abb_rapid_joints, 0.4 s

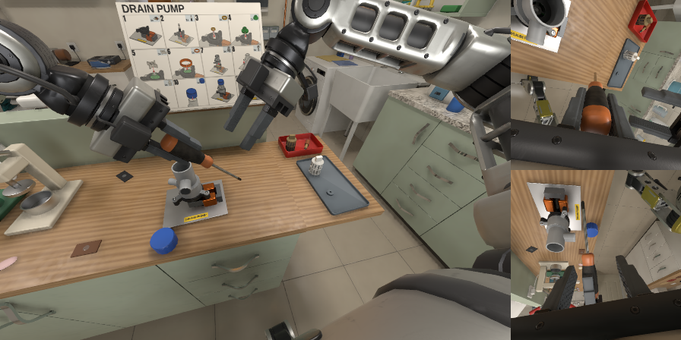R joints 105 53 -86 109 128 -73 133, 390 -94 296, -7 60 -79, -98 -21 -7, 57. L joints 87 38 -69 113 -79 70 -99, 401 4 272, 8 -63 -78, 7 -77 63, 29. Torso joints 452. Base. Head -20 44. Camera 117 -28 469, 68 -25 -69, -34 -94 0
T_ROB_R: MoveAbsJ [105.0,52.8,-86.2,108.8,127.5,-72.6,133.3], vmax, fine, tool0;
T_ROB_R: g_MoveTo 56.5;
T_ROB_L: MoveAbsJ [86.9,38.2,-68.7,112.7,-79.3,70.0,-99.2], vmax, fine, tool0;
T_ROB_L: g_MoveTo 28.9;
Set_torso [451.8];
Set_base [0.0,0.0,0.0];
Set_head [-20.1,43.9];

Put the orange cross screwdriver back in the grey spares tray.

T_ROB_R: MoveAbsJ [103.9,53.5,-85.9,110.6,127.7,-62.9,144.8], vmax, fine, tool0;
T_ROB_L: MoveAbsJ [83.8,40.1,-67.2,113.3,-78.1,67.4,-106.1], vmax, fine, tool0;
T_ROB_L: g_MoveTo 0.0;
Set_base [-0.2,0.0,0.0];
Set_head [-20.0,43.9];
